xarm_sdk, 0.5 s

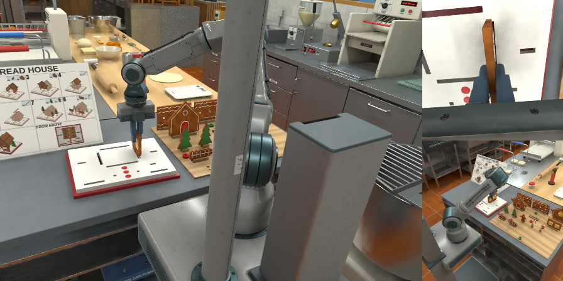R 517 103 91, 0 1 -100, -6 -100 -1, 7. Base. Camera -429 406 603, 75 -47 -46, -50 -87 8
arm.set_servo_cartesian([516.7, 102.8, 91.5, -179.7, 0.1, -3.3])
arm.set_gripper_position(57)
base.move(0.0, 0.0, 0.0)

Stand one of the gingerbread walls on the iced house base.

arm.set_servo_cartesian([522.4, 100.2, 84.1, -179.7, 0.1, -3.3])
arm.set_gripper_position(0)
base.move(0.2, 0.0, 0.0)
